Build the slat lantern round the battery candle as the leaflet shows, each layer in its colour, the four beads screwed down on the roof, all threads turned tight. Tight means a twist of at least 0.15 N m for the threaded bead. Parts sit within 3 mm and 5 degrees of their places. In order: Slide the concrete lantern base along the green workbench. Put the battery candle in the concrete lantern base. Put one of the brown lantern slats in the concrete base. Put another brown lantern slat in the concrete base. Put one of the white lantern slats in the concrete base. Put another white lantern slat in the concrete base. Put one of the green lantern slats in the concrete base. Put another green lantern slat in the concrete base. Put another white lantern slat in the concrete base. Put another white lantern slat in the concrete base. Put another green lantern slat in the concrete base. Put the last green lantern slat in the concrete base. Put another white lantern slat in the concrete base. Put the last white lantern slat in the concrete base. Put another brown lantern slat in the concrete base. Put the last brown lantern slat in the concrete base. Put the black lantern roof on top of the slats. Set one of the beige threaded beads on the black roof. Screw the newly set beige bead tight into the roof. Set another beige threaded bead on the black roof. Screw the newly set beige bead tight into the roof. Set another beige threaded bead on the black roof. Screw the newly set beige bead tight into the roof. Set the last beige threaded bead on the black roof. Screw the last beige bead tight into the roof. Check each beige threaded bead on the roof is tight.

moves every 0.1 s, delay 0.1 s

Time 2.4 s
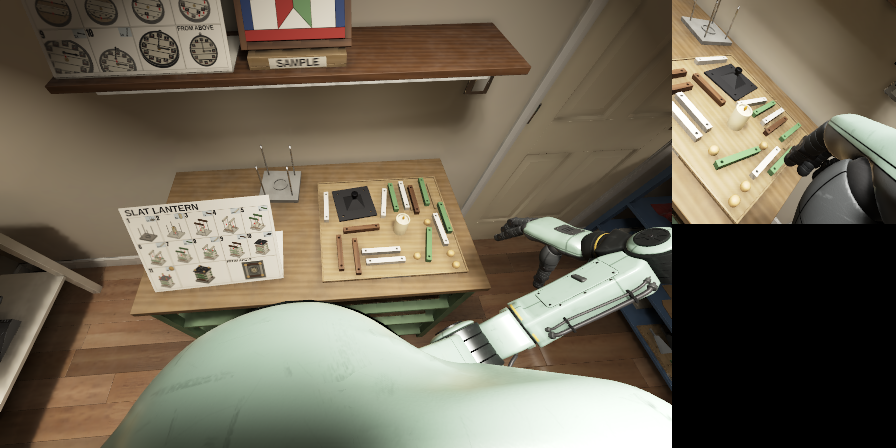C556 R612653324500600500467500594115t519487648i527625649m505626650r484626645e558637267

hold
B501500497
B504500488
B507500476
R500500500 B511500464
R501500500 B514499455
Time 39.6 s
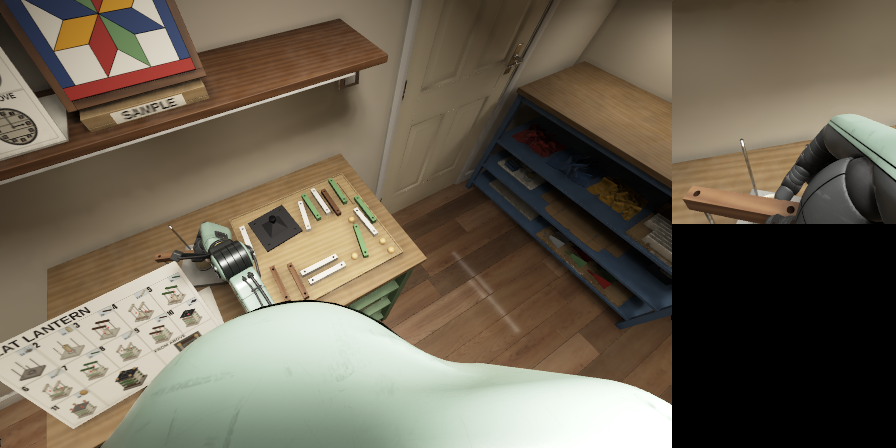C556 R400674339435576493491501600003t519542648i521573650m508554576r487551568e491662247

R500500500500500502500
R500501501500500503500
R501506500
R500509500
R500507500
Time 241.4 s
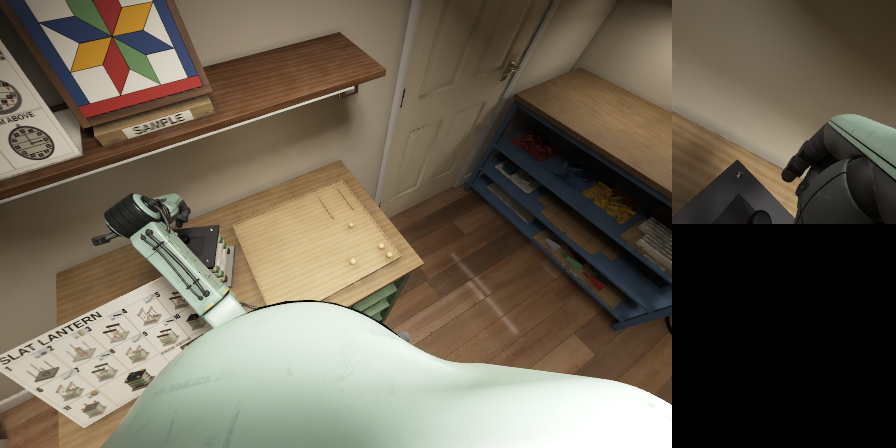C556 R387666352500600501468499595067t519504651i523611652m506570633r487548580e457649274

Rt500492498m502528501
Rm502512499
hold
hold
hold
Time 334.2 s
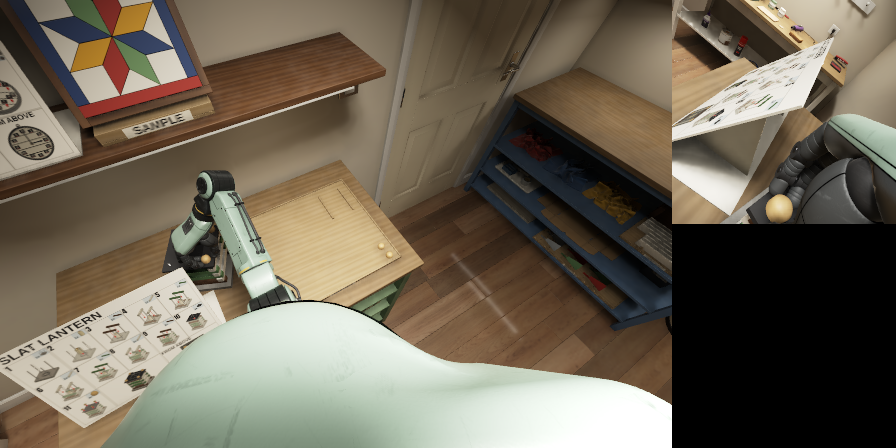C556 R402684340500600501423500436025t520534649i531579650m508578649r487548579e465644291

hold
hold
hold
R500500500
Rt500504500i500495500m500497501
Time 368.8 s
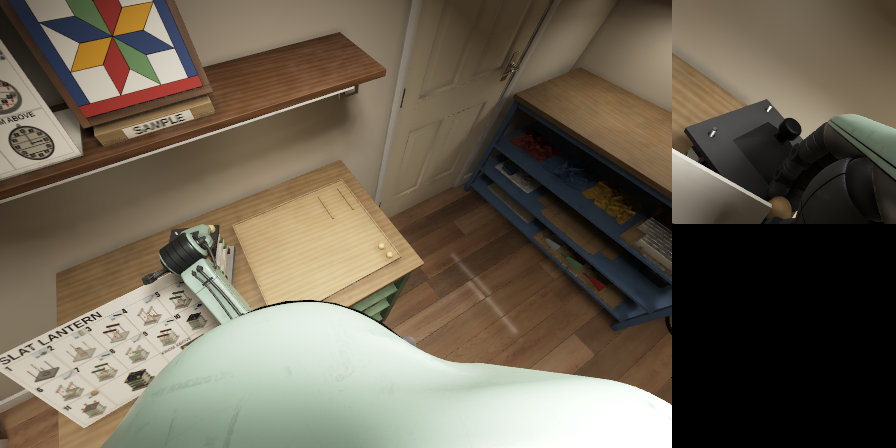C556 R403684339500600501456499590017t520539648i532574650m508575650r486552568e477660258

R500500501500492500500i500501500m500501500
R500500501500482500500t500500499i500501500m500502500
R500500501500472500500t500499500i500502500
R501500501499467500500
R501500501499466500500t499500500
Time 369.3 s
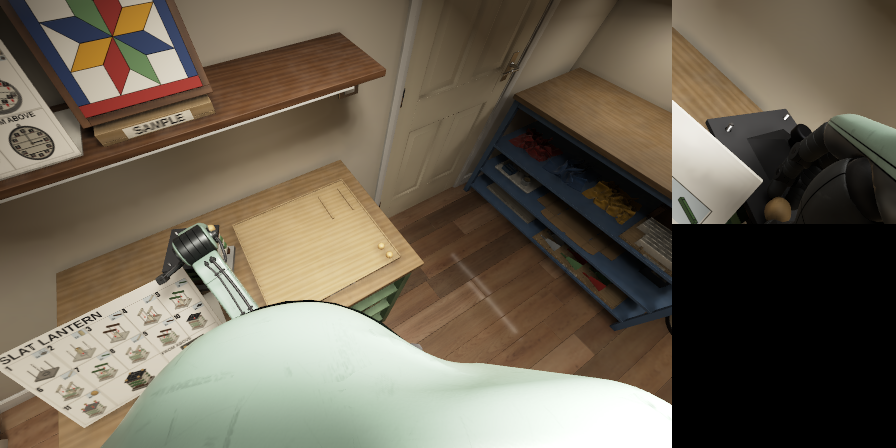C556 R402684339500600501428500570021t520536648i531576650m508577649r486552568e478659261

R500500501500465500500
R500500500500464500500r500500501
R500500500499463500500i500501500r500498503
R500500501499461500500t500499500r500498505
R500499501499459500500m500501500r501498507
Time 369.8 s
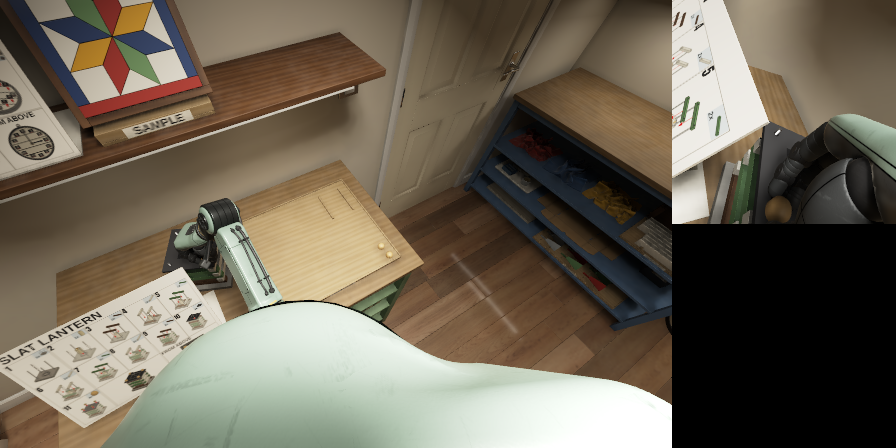C556 R403684340501600501400501507022t519536648i531577650m508577649r486551570e475655275

R500499501499458500500t500498501r501499506
R500500501499457500500i499500500r500499505
R499499500499460500500r500499504
R499499499499475500500
R500499499
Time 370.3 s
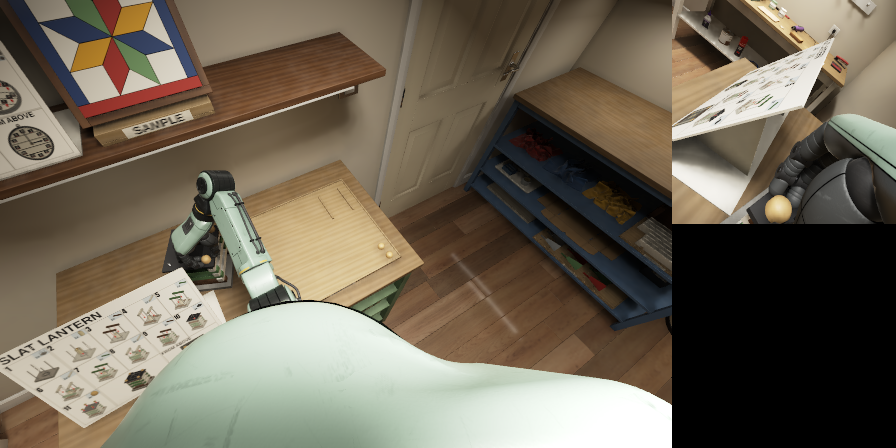C556 R402684340499600501423500437025t519534649i530578650m508578649r487548579e466644291

hold
hold
Rt500503500i500498500m500499501
R500501501500502499500t500506500i500495500m500496501
R500500500500504499500t500506500i500495500m500495500
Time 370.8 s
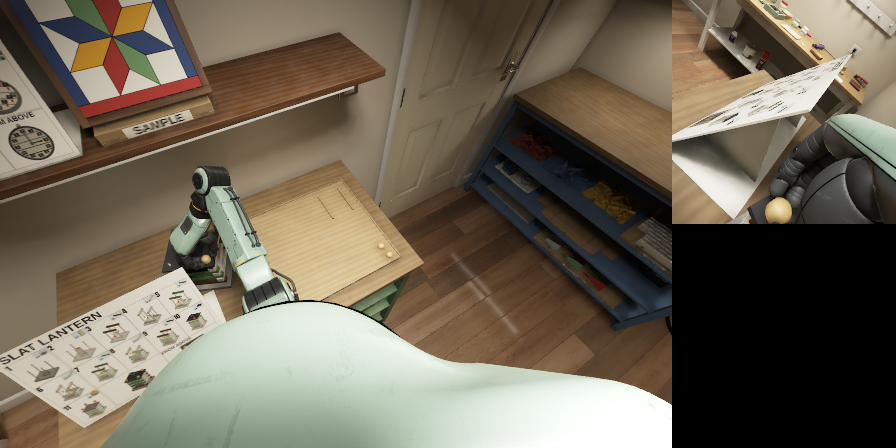C556 R402684340500600500425500434024t519535649i530577650m508578650r487548579e465644291

R500500499500508500500t500506500i500499500m500494500
R501500499500522500500t501504498i500498499m500498498
R501500499500537500500t501509497i500496499m500496498r500500497
R501500499500542501500t502513496i499494498m499494497r500500496
R501500498501542501500i499494498
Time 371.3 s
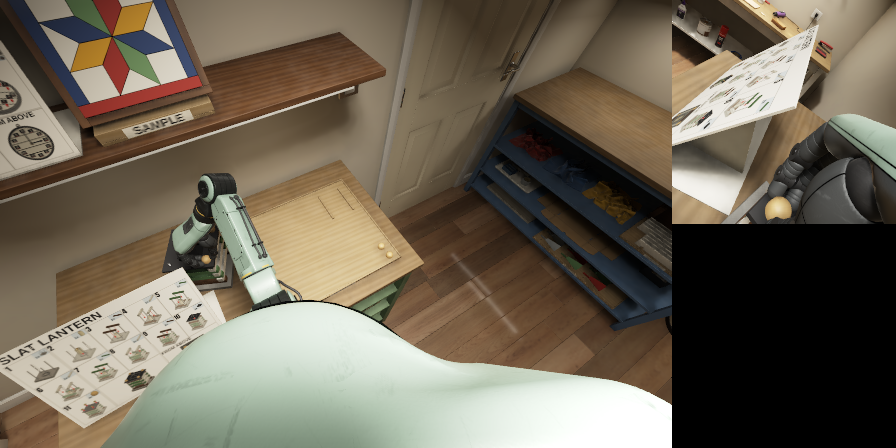C556 R403684339501600500407501464016t519539649i531574650m508575650r487548579e470650283

R500500498501541500500t502512497i499493498m500493498r500500497
R500500499500540500500r500500497
R500499499500538500500r500500497
R500499499501537500500t503512496r500501497
R500500499501535500500r500501497
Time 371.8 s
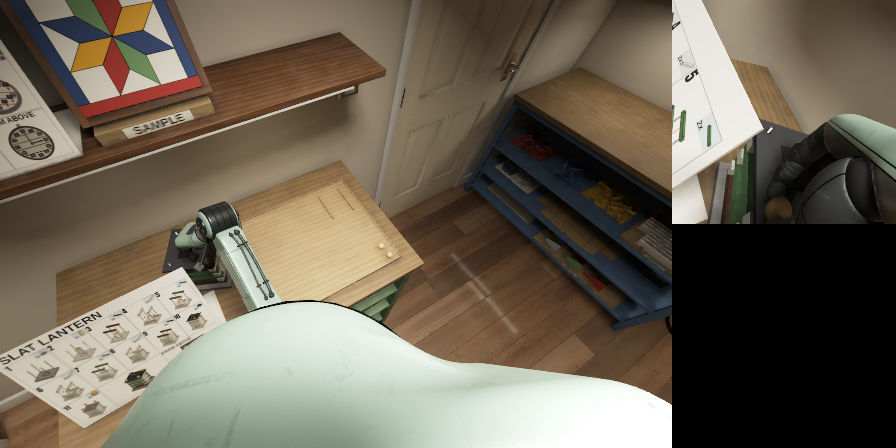C556 R403684339500600499411501546015t519540649i532574650m508574650r487549573e478659263

R500500499501534500500
R500499499501534500500r500501497
R500499499501531500500
R500499499501519499500
Rt502512497r500502499
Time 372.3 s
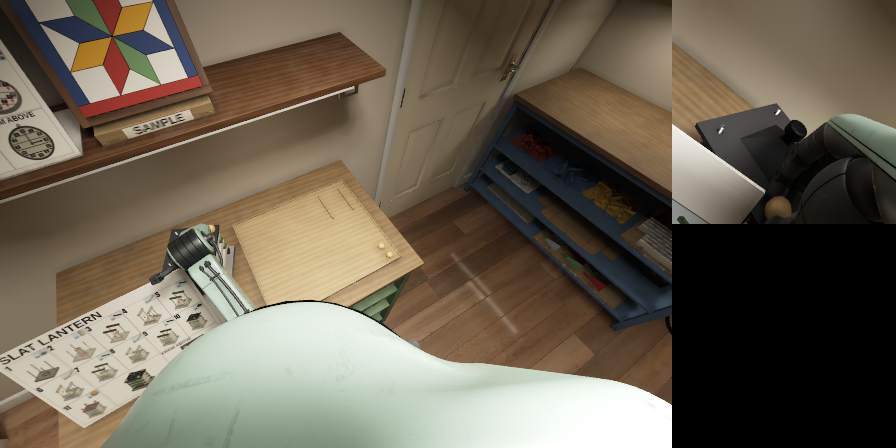C556 R403684339499600500454500589014t519540648i532574650m508574650r487550568e478660258

hold
hold
R500499500500499500500t501506499i499497499m500497499r500499500
R500499501500498500500t500500499i500499500m500499500
R500499501500496500500t500500499i500501500m500501500
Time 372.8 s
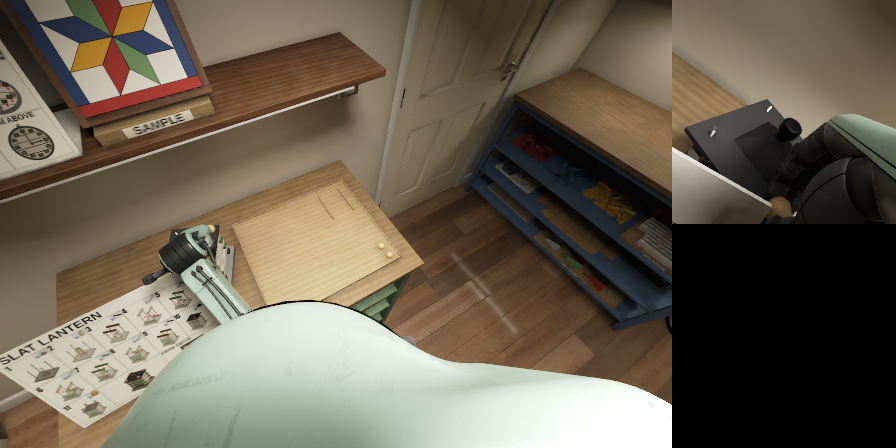C556 R403684339500600501455500590015t519540649i532574650m508574650r487551568e477660258

R500500501500492500500t500500499
R500500501499482500500t500500499i500501500m500502500
R500500501499472500500t500499500i500502500
R500500501500468500500t500497500i500504500m500504500
R501500501500466500500i500503500
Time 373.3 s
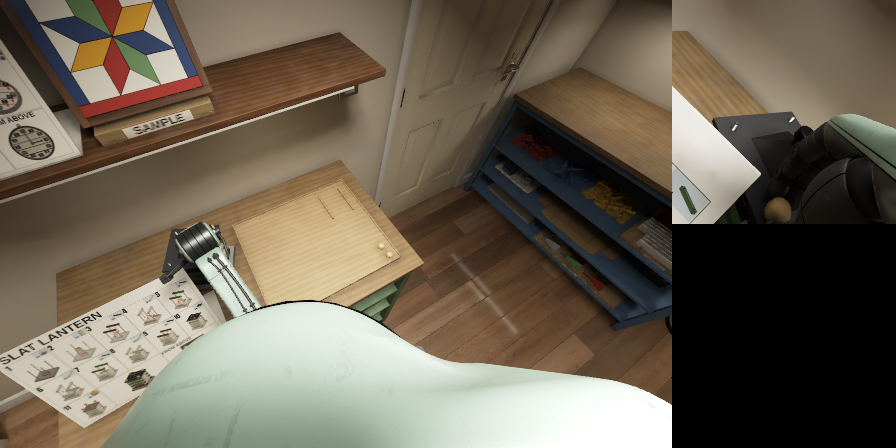C556 R402684339501600500424500565022t520536648i532577650m508577650r487551568e478659261

R501500501499465500500m500502500
R500500501499464501500r500498505
R500500501499463501500i499500500r500497507
R500500500500461500500r500498508
R500500500500459500500r500500507
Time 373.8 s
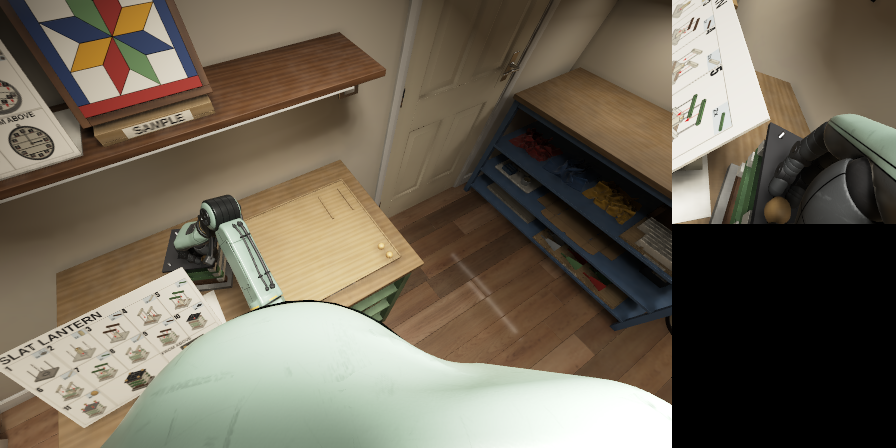C556 R402684339500600501400500499025t519535648i531578650m508579650r487548575e475655274

R500499501499458500500
R500499501499458499500
R500500500499460499500r500500501
R500499500499475500500
R500499500499492500500
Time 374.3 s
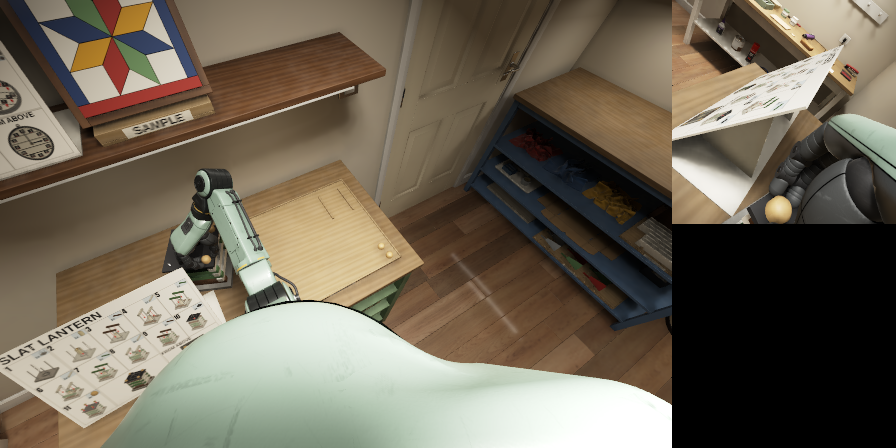C556 R402684340499600501423500437025t519535648i531578650m508579650r487549579e467645289

hold
hold
R500500499t500500501i500498500m500497500
R500500499500501499500t500503501i500494500m500494500
R500500499500504499500t500504500m500494499
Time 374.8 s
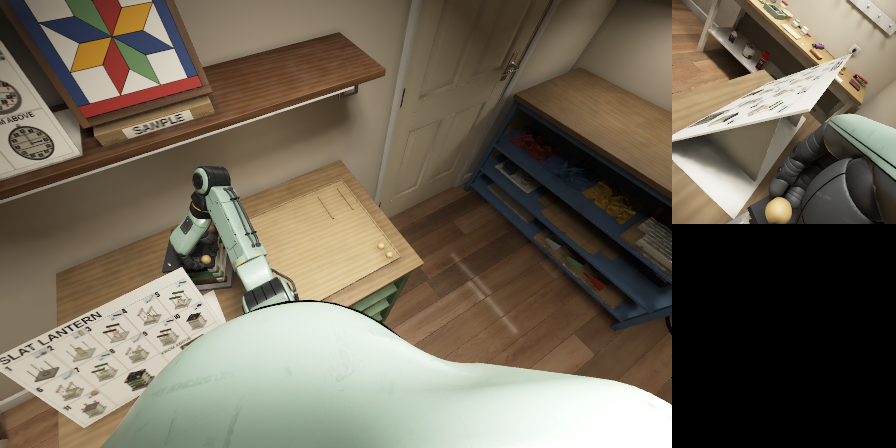C556 R402684340500600500424500435024t519534649i531577650m508577650r487549579e465644291

R501500498500509500500t500505500i500494500m500498499
R501500498500522500500t500501500i500494500
R501500499500536500500t500503499i500498499m500497499
R501500500500542501500t501508498i499498499m499494498r500500498
R501500499501543501500t502512496i499497498m499491497r500500496
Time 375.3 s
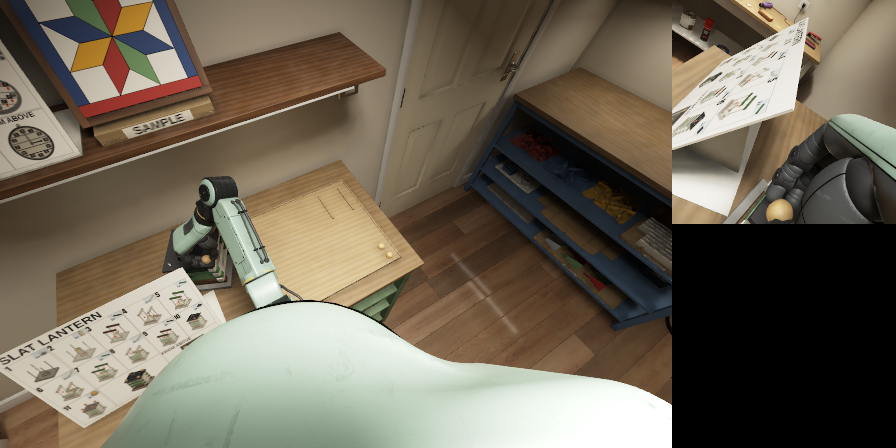C556 R403684339500600500402500479016t519538649i531571650m508575650r487549579e472652280

R500500499501542500500t502512497i499495498
R500500500500540500500m500491497r500500497
R501499500501538500500r500500497
R501499499501536500500r500500497
R501500499501535500500t500510497r500501497
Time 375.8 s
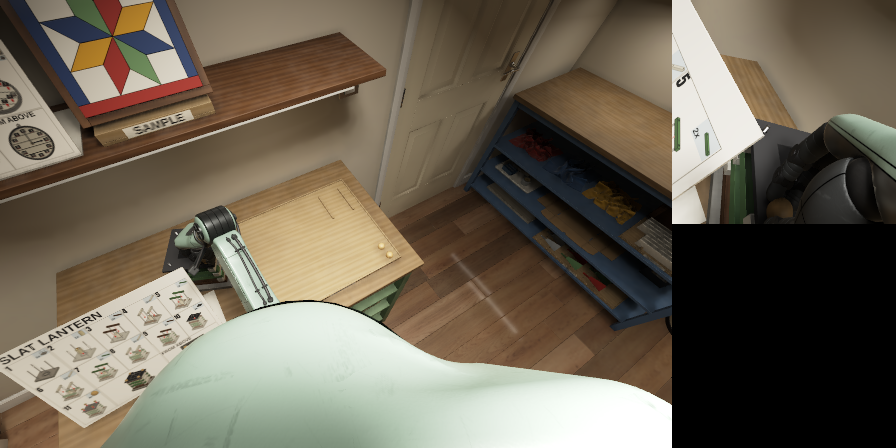C556 R403684339500600500415500552015t520540648i531572650m508575650r487549573e479659263

R501500500501534500500r500501497
R501499500501533500500
R501499500500531500500i498494498r500501497
R501499500500519499500
R502499500501507499500
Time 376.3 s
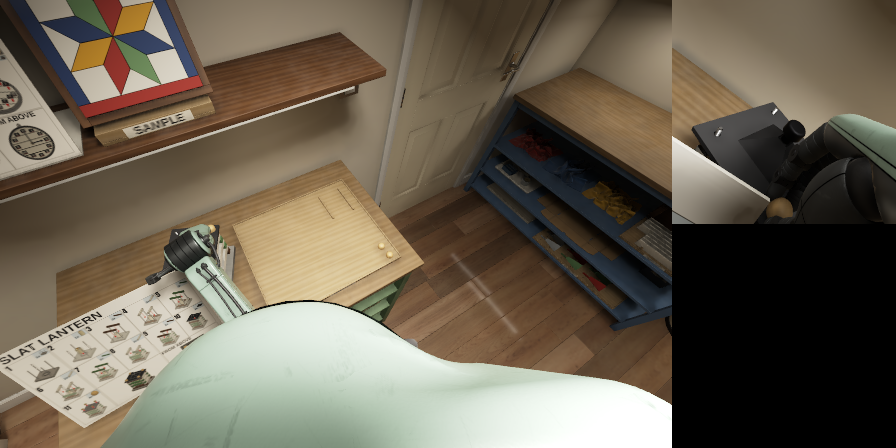C556 R402684339500600500455500589015t520540648i531572650m508575650r487550569e478660258

Rr500501499
hold
R502499500t500508498i499496499m500494498
R502499500500499499500t500502499i500498499m500498499
R502499501499498499500t500499500i500501500m500501500r500499501
R501499502499496500500
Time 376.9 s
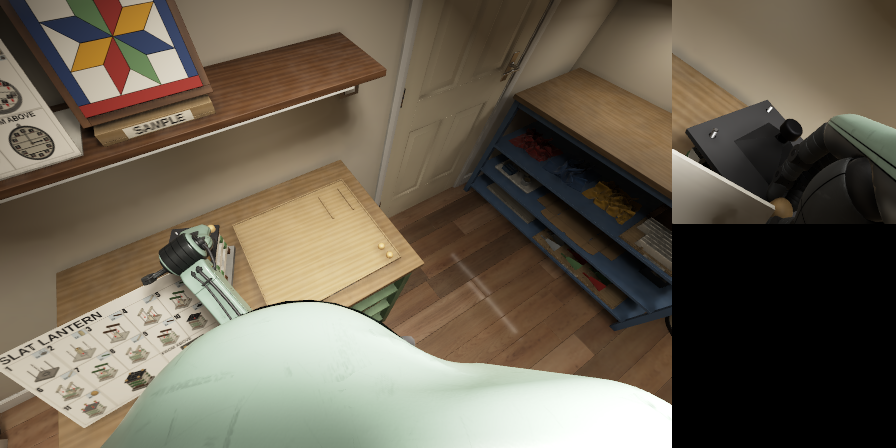C556 R402684339500600501456499590016t520539648i531572650m508575651r487551568e477660258

R501499502500492500500t500499500i499501500m500501500
R501500502500481500500
R501500501500471500500t500498500i500503500m500503500
R501500501500468500500t499497500m500503500
R500500501500467500500i500502500
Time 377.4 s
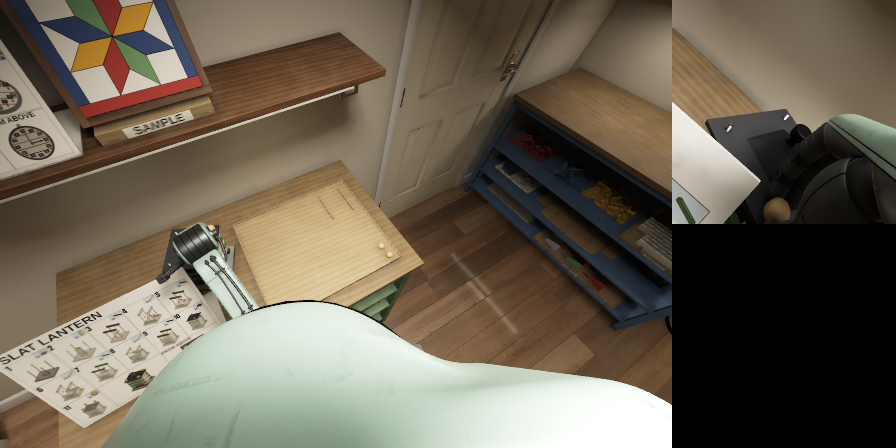C556 R403684339500600500428500570022t520536649i531576650m508578651r487550569e478659261

R500500500500465500500t500499500i500502500r500499502
R500500500500463500500i500501500r500499506
R500500501499462500500t499500500m500499499r500499507
R500500501499461500500r500499507
R500500501499459500500r500499505
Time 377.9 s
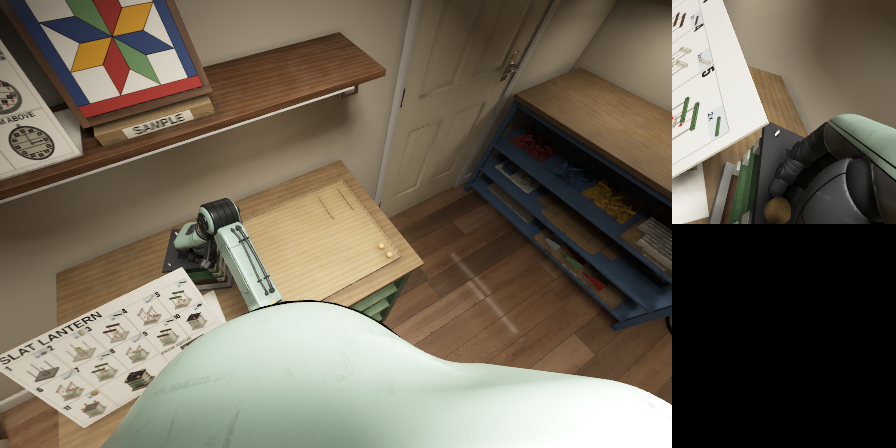C556 R403684340500600501400500507025t520534649i531578650m508578650r487549575e475655275

R500500501499458500500
R500499501499457500500
R500499500499460500500r500500501
R499499500499475500500
hold
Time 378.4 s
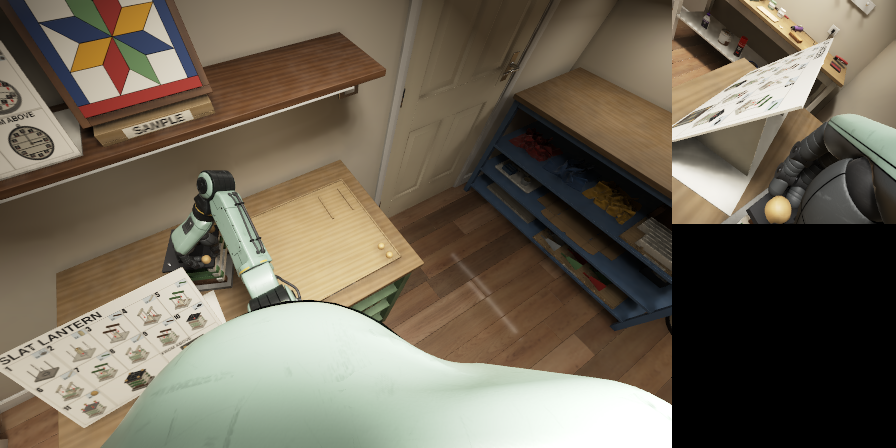C556 R403684340499600500422500437025t519534649i531578650m508578650r487548579e466644291

hold
hold
Rt500504500i500496500m500497500
R500500500500501500500t500505500i500494500m500495500
R500500500500503500500t500505500i500494500m500495500
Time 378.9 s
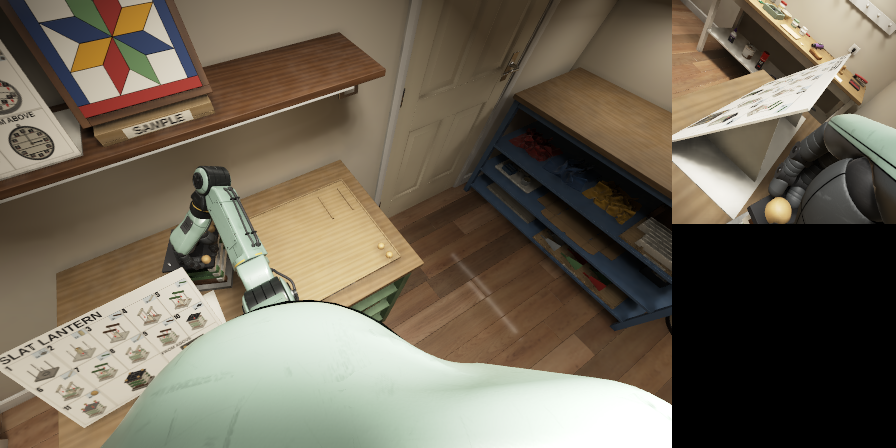C556 R402684340500600500424500435021t519536649i531576650m508576650r487548580e465644291

R500500500500508500500t500505500i500499500m500501500
R501500500500523500500t501504499i499497499m500498499
R501500500500537500500t501509497i499495498m500496498r500500497
R500500499501542500500t502510497i498493498m500494498r500500496
R500500499501542500500t502511497i498492498
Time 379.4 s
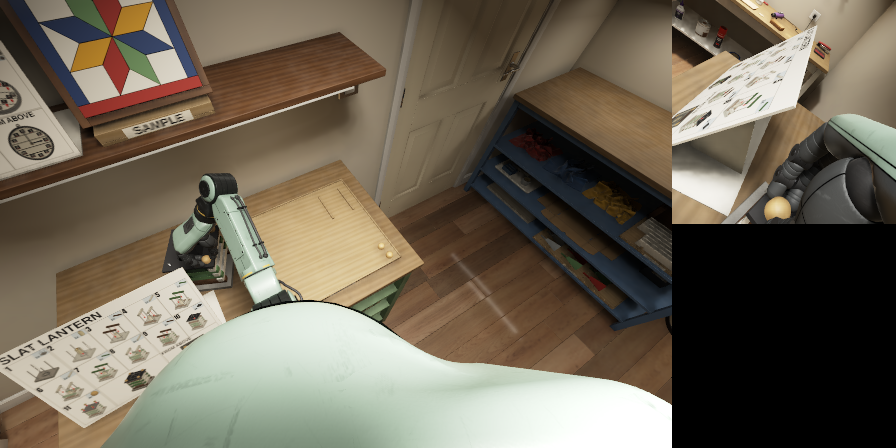C556 R402684340500600500404500472016t519539648i531574650m508574650r487548578e472652280

R500500500500541500500r500500496
R500500500500539500500
R500500500501538500500r500500497
R500500500501536500500r500501497
R500500500501534500500
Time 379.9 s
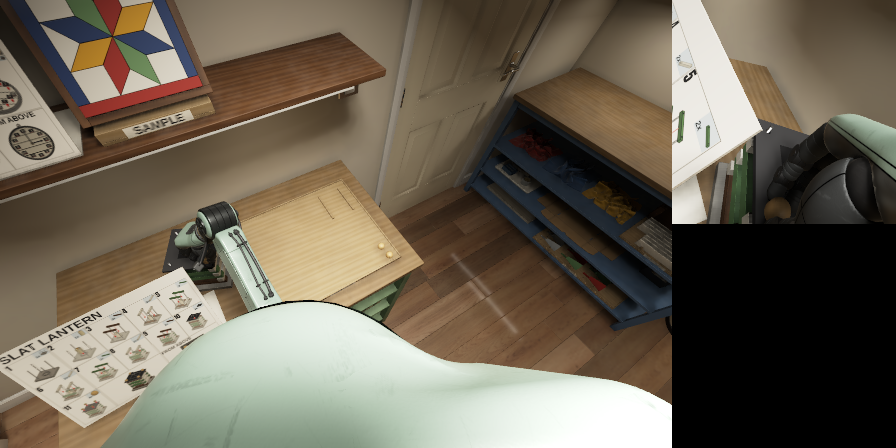C556 R403684339500600499412500547015t519539649i531573650m508573649r487548572e478659264

R500500500501534500500r500501497
R500500500501533500500
R500500500500531500500t501511496r500501498
R500499501500519500500
Rr500502499
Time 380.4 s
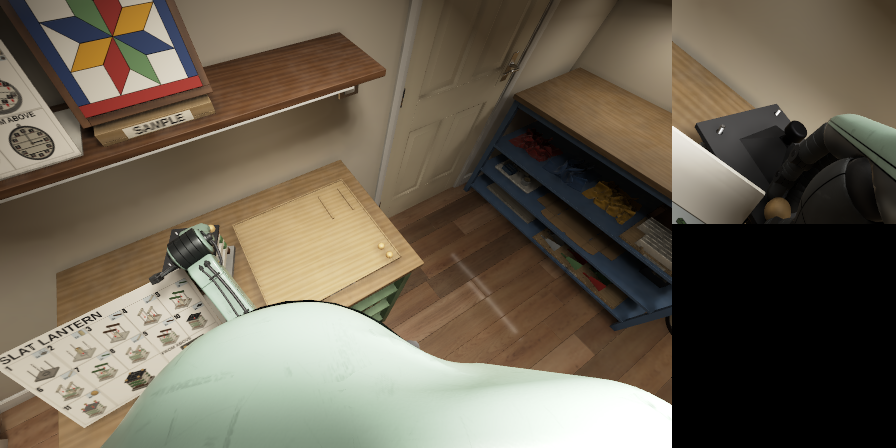C556 R402684339499600500454500589015t519539648i531573650m508573649r487550569e477660258

hold
hold
Rt501506499i500497499m500499500
R500499500500499499500t500499500i500499500m500499500r500499500
R500499500500496499500i500501500m500501500
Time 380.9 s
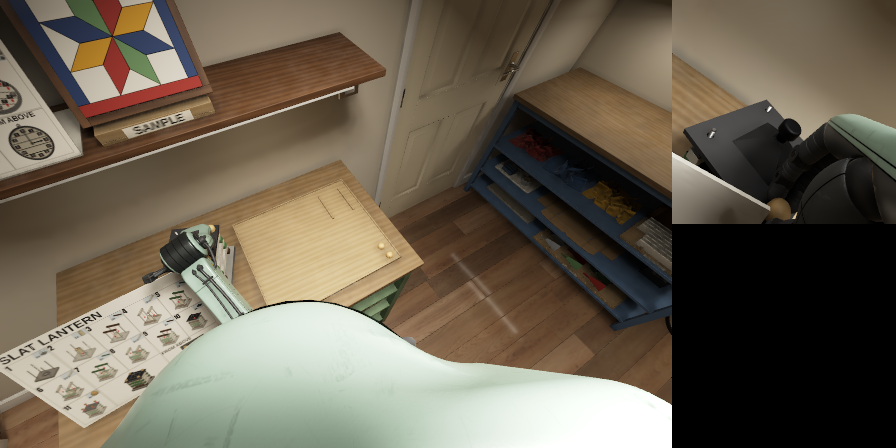C556 R402684339500600500456500590016t519538648i531573650m508573650r487552568e477659258

R501500500500491500500
R501500500500481500500t500500499i499501500m500501500
R501500500499472500500t500499500i500501500m500502500
R501500501499468500500t500497500i500503500m500504500
R500500501500466500500
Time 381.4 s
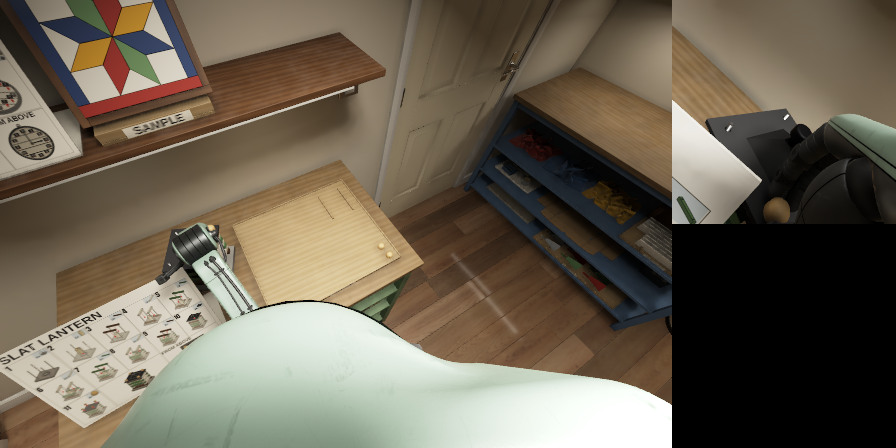C556 R402684339501600500433500574020t519536648i531575651m508575650r487551568e478659260

R500500500500465501500t500499500i499502499m500501500
R500500500499464501500t500501500r500499502
R500500501499463500500i500501500m500501500r500499506
R500500501499461500500m500501500r500498507
R500500501499459500500r500499507
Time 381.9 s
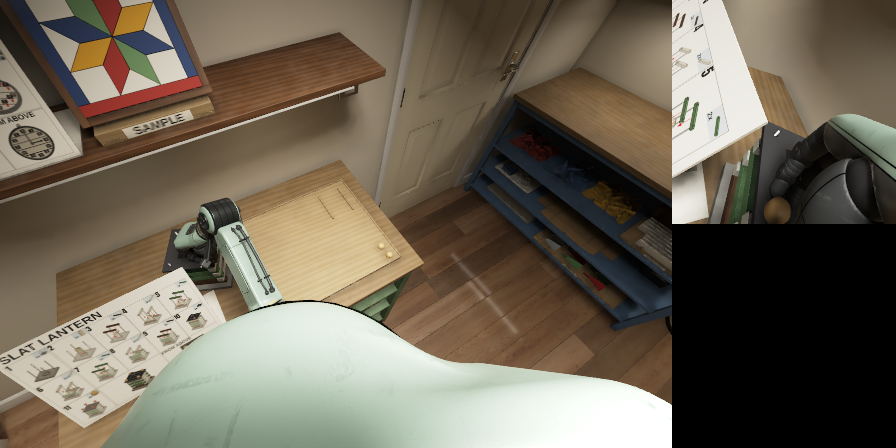C556 R402684340500600501401500515024t519534648i530578650m508577650r487550570e476656271

R500500501499458500500r500499505
R500499500499458499500t500499500r500500504
R500499500499461499500
R500499500499476500500
R500499500499492500500
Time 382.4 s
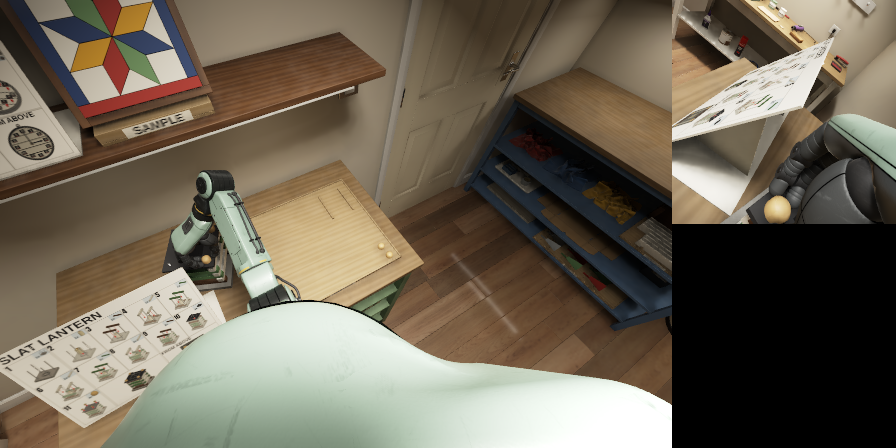C556 R403684340500600501420500440025t519534648i531578650m508578650r487548579e466645290

hold
hold
Rt500501500i500497499m500499500
R500500500500501500500t500504500i500494499m500495500
R500501500500504500500i500495500
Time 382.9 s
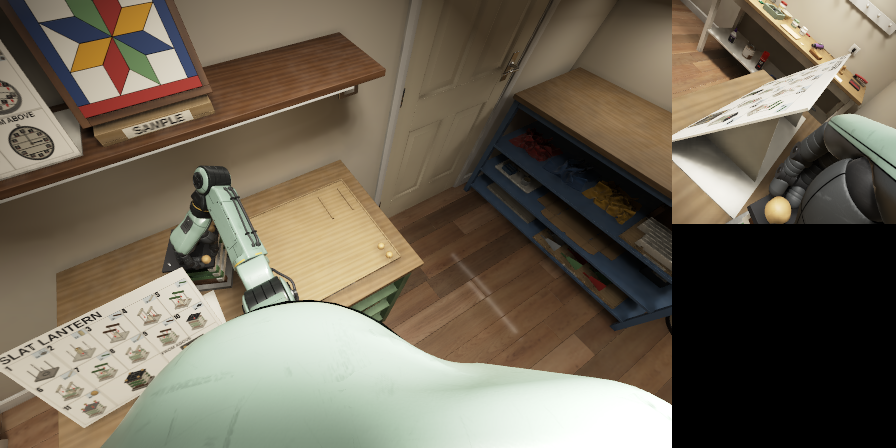C556 R402684340500600500424500435024t519534648i531577650m508578650r487548579e465644291

R500500500500508500500t500504500i500501500m500499500
R501500500500522500500t500500501m500501500
R501500500500537500500t501503499i500497499m500497499
R501500499500542500500t501507498i499493499m500495498r500500497
R500500498501542500500t501511496i499492498m499493497r500500496
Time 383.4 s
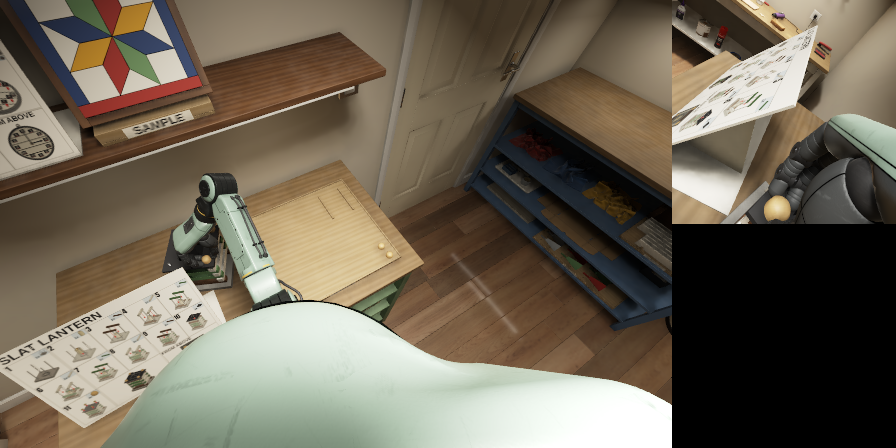C556 R403684340500600499404500472018t519538648i531576650m508575650r487549579e472652280

R500500499501541500500t501510497m499494498
R500500500501540500500i499493498r500500497
R500499500501538500500r500500497
R500499500501536500500r500500497
R500500500501534500500t502511497r500501497
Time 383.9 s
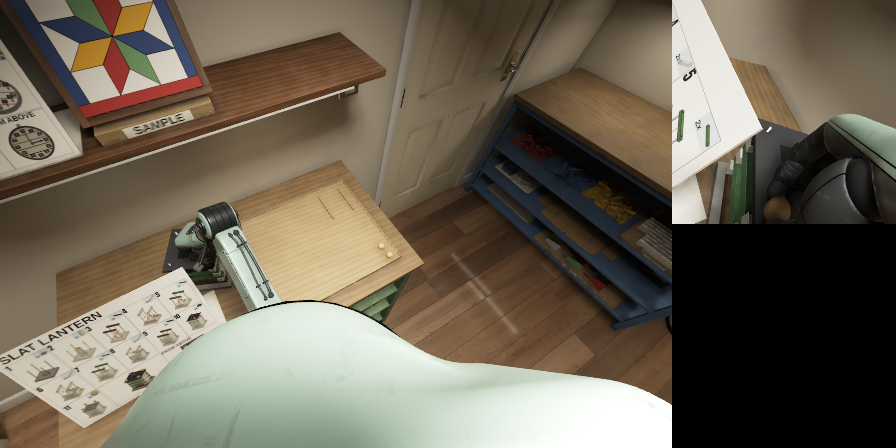C556 R403684340500600500409501541015t519539648i531574650m507572649r487549574e478658266

R500500500501533500500r500501497
R499499500500533500500
R499499500500531500500m500497499r500501497
R500499500501519500500
hold
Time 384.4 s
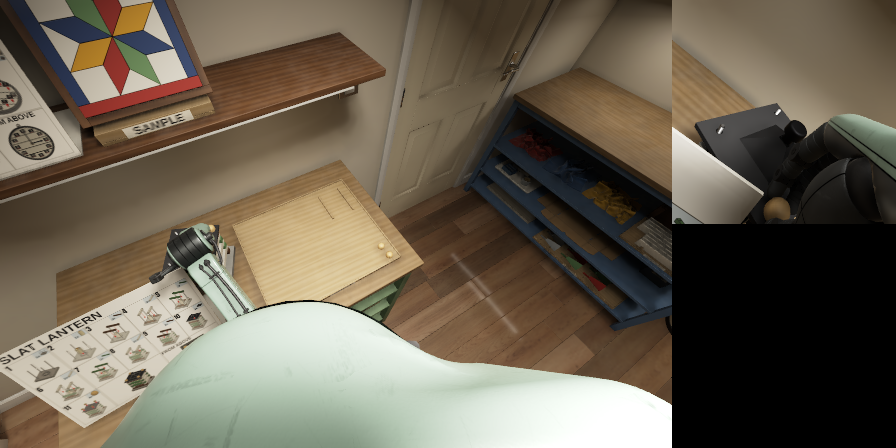C556 R402684339500600500451500587015t519538648i531574650m507572649r487550569e477660259

R500499501500501500500t501511497r499501499
hold
hold
R499500501500499500500t501508498i499495499m500498499
R500500501500498500500t500503500i500498500m500499500
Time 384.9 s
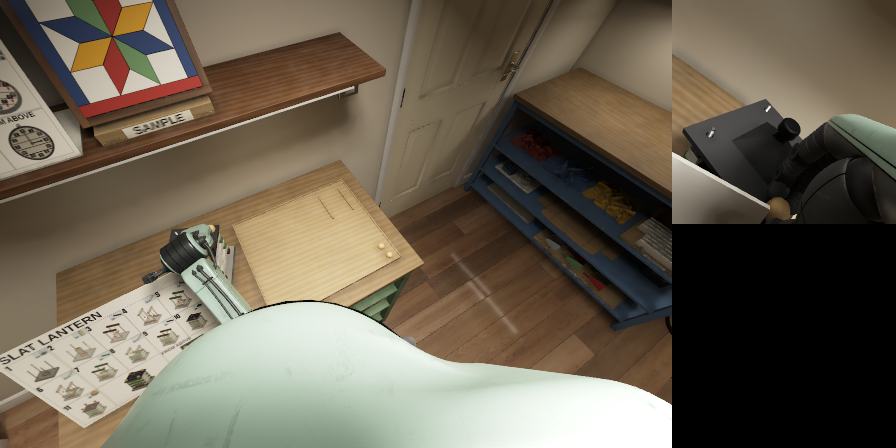C556 R402685339500600501456499590015t519538648i531573650m507572649r486551567e477660258

R500499500500496500500t501500500i500501500m500501500
R500500500500491499500t500500499
R500500500499481499500t500500499i500501500m500501500
R500500500499472500500t500499500i500502500m500501500
R501500501500468500500t500498500i500503500m500503500
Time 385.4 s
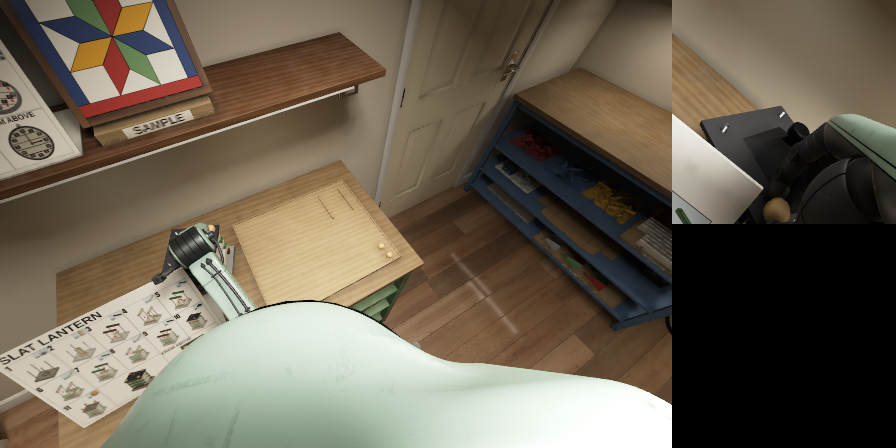C556 R402684339501600500433500574019t519536648i531575650m507573649r486551567e478659260

R501500501500467500500i500502500
R500500500499465501500r500499501
R500500500499464501500m500502500r501498506
R500500501499463500500r501497508
R500500501499461500500t500500501i499501500r501498508
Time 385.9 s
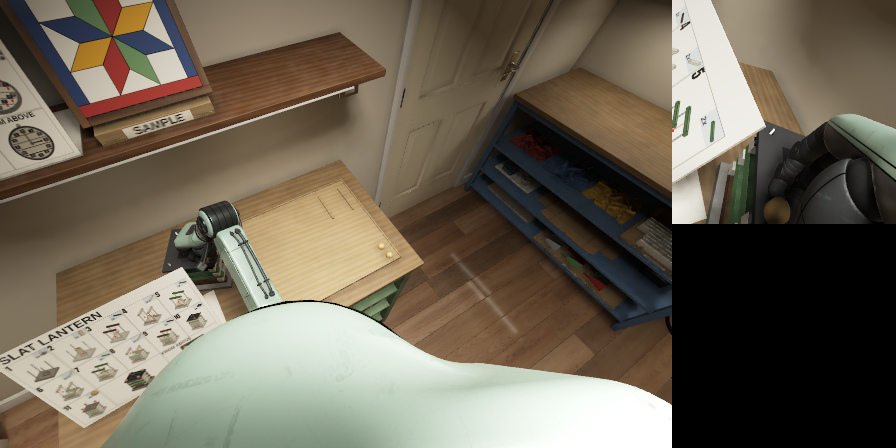C556 R402684340500600501401500514024t519535648i531577650m507577649r487549573e476656271

R501500501499460500500m501501501r500500506
R500500501499458499500
R500500500499457499500r500500502
R500499500499461500500
R499499500499476500500
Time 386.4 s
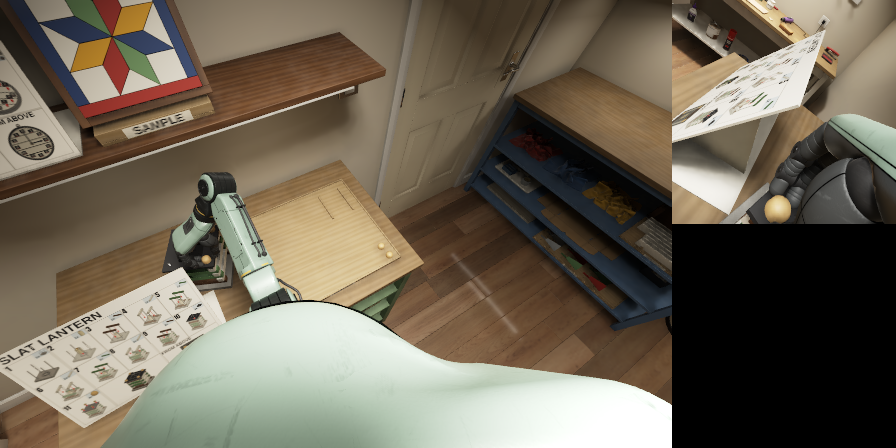C556 R403684340499600501420500440025t519535649i530578650m508578650r487548579e467645289

hold
hold
hold
Rt500503500i500498500m500497500
R500501500500501499500t500506500i500495500m500494500
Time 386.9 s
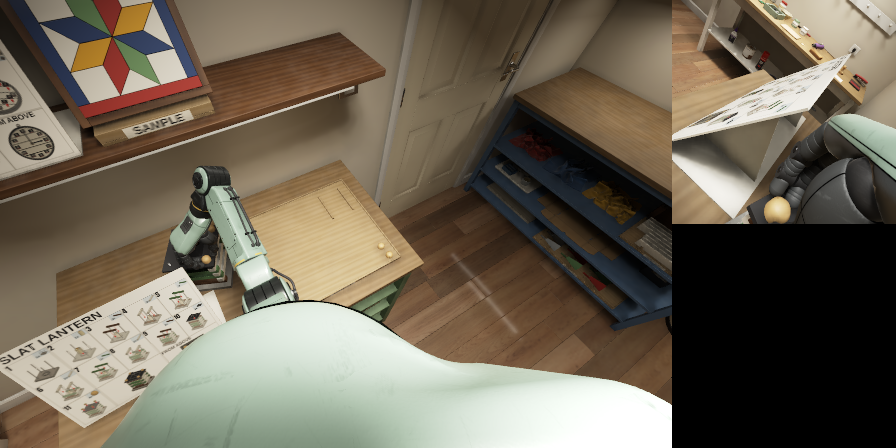C556 R402684340500600500424500434025t519535649i530578650m508578650r487548579e465644292

R500501500500504500500t500506500i500495500m500494500
R501500500500509500500t500505500i500494500m500499499
R501500500500522500500t500504498i500498499m500497498
R501500499500536500500t501508497i499496498m499495497r500501498
R501500499500542500500t502513496i499494498m499493498r500500496
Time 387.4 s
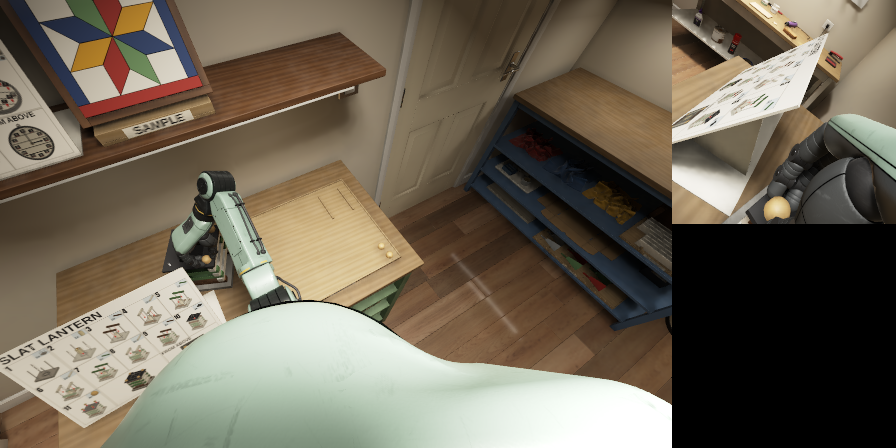C556 R403684340500600500407500464016t519539649i531575650m508574650r487548579e470649284

R500500499501542500500
R500500499501541500500i499494498m500494498r500500497
R500500499501540501500r500500497
R499500500501538501500r500500497
R499499500501536500500t503512496r500500497
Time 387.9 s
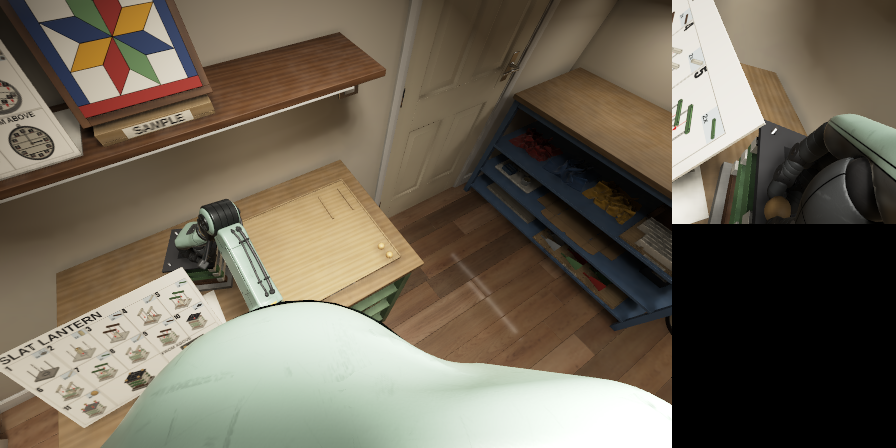C556 R403685340500600500406500534014t519540648i531574650m508572650r487549574e477657269

R499499500501535500500r500501497
R499499500501534500500
R499499500501533500500m500496498r500501497
R499499500501531500500
R499499501500519500500
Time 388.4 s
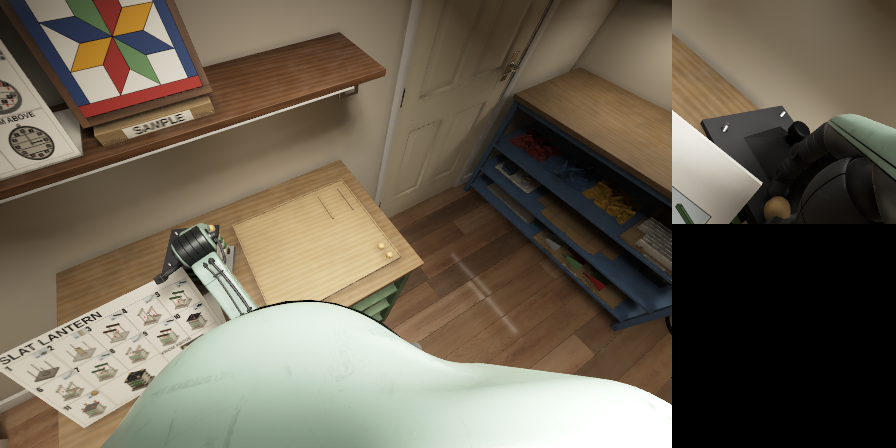C556 R403685339499600500451500587015t519539648i531574650m508572649r487550569e478660258

R499499501500506499500r499502499
hold
hold
Rt502510498i499496499m500497499
R499499501500498500500t500503500i500499500m500499500
R499499501500495500500t500499500i500501500m500501500r500499500
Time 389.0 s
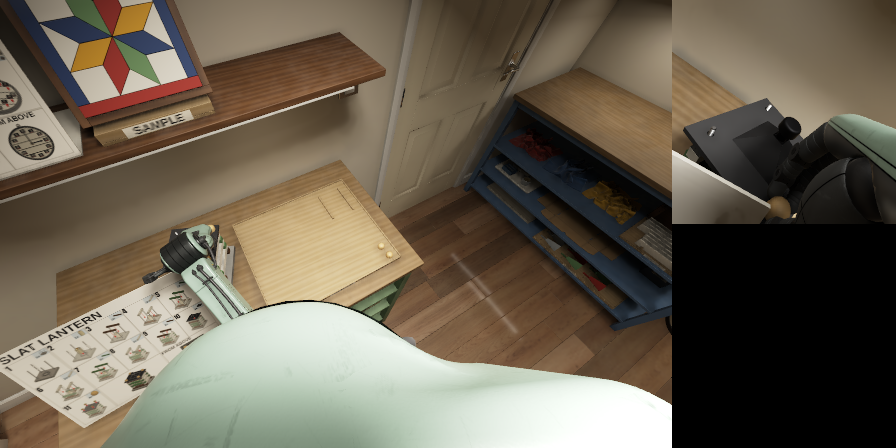C556 R403685339500600500456500590015t519539649i531574650m508572650r486552568e477660258

R500499501500491500500
R500500501500482500500i500501500m500501500
R500500500500472500500t500500499i500501500m500501500
R501500500500467500500t500499500i500503500m500503500
R500500501500466500500t499499500i500502500
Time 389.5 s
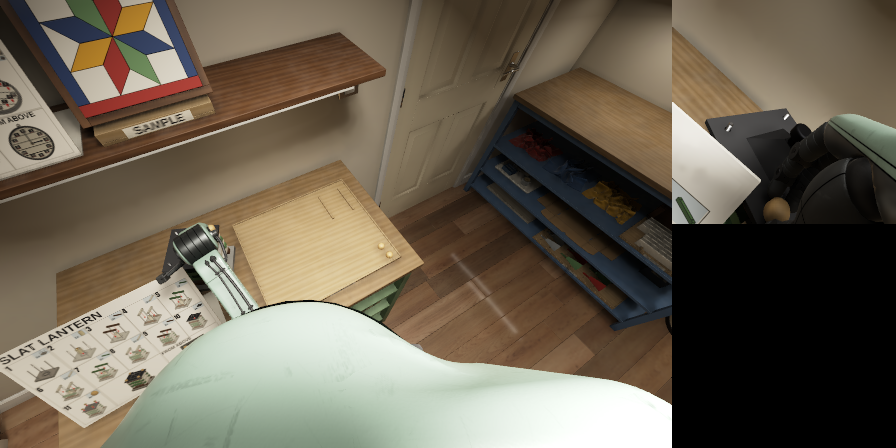C556 R403684339500600500428500570020t520536648i531576650m508574650r486551568e479659261

R500500501500465500500
R500500501499464500500t500499500m500502500r501499505
R500500500499463500500r501497507
R500500500499461500500r501498508
R501500501499459500500i499501500r500499507
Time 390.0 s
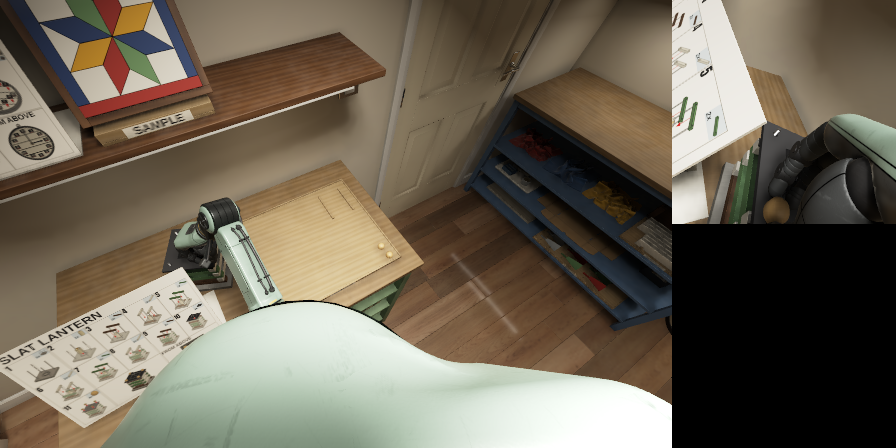C556 R402684340500600501401500515023t519535649i531577650m508577650r487549572e476656271

R500500501499458500500
R500500501499457499500t500499500
R500499500499460499500
R499499500499475500500
Rr500500501
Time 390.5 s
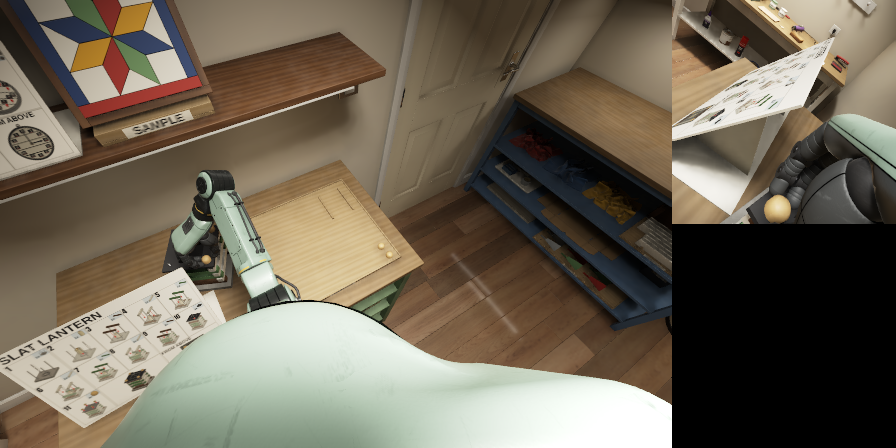C556 R403685340500600501420500440025t519534649i530578650m508578650r487548579e466645290

R501499499
hold
Rt500502500i500499500m500499500
Rt500505500i500496500m500495500
R500501500500501500500
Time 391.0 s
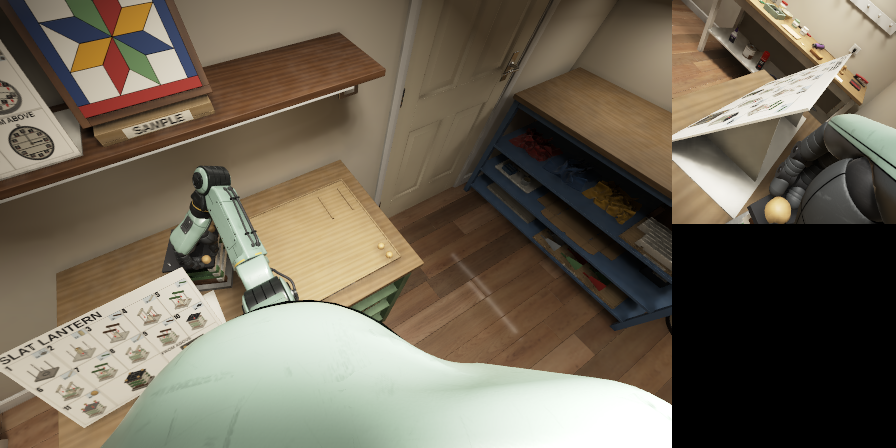C556 R402684340500600500425500434023t519535649i530578650m508577650r487548580e465644291

R500500500500504500500t500504500i500496500m501500500
R501500500500509500500t500501500i500499500m500499500
R501500500500522500500t501506498i500498499m500496498r500500498
R500500500500536500500t501508498i499497499m499494498r500500496
R500500499500542500500t501508498i499496499
